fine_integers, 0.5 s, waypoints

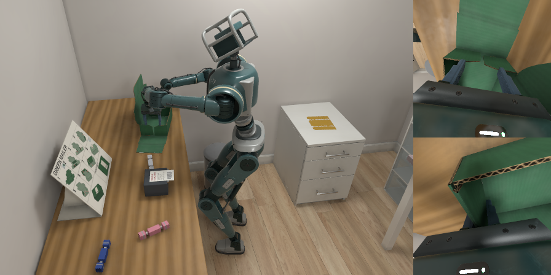R 524 -258 32, 29 4 -96, -11 99 1, 19. L 492 -30 90, 1 -1 -100, 99 11 1, 73. Base. Camera -89 1559 1119, 13 -81 -56, -99 -16 -1
52358,-25845,3202,-1572,28380,397,1908,49233,-3012,9018,20802,23341,-54,7318,0,0,0

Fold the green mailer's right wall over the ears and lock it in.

52559,-26475,2792,-1562,28399,366,19,48881,-2896,7423,20882,23421,-101,7477,-7,-3,2
